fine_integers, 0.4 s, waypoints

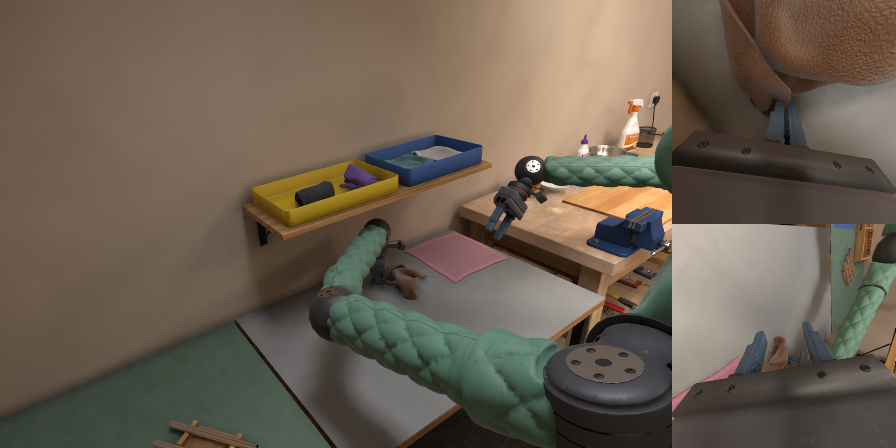R 639 -319 258, 0 71 -71, 0 71 71, 50. L 950 -133 15, 14 -9 -99, -81 57 -16, 4. Camera -49 678 856, 75 -50 -43, -57 -82 -6
63944,-31910,25848,37,-29000,-12032,5044,94979,-13290,1535,-14115,27090,-2194,386

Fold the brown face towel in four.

63915,-31984,25772,41,-28984,-12044,5044,94004,-12119,4388,-13864,27960,-677,0
